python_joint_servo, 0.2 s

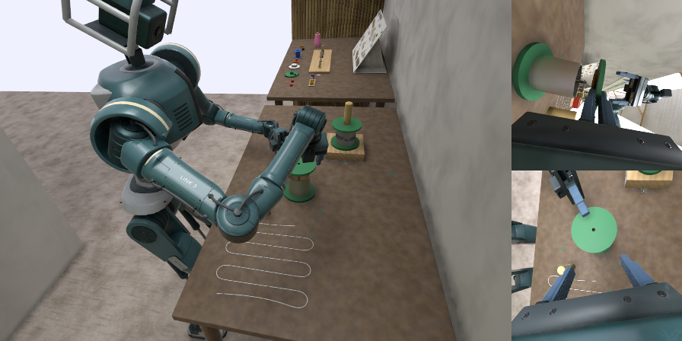R joints 64 34 -58 99 -95 90 -37, 462 -77 201, -4 40 -91, 100 9 -1, 84. L joints 7 33 -28 99 -56 42 -1, 440 61 126, 34 -94 0, 1 0 100, 7. Torso joints 436. Base. Camera 378 -815 765, -7 78 -62, 100 1 -9
right.servo_j([1.110, 0.588, -1.012, 1.729, -1.656, 1.572, -0.639])
right.gripper.move(0.084)
left.servo_j([0.125, 0.575, -0.496, 1.719, -0.986, 0.729, -0.021])
left.gripper.move(0.007)
torso.move(0.436)
base.move(0.000, 0.000, 0.000)

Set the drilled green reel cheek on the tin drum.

left.servo_j([0.123, 0.570, -0.494, 1.712, -0.983, 0.734, -0.029])
left.gripper.move(0.001)
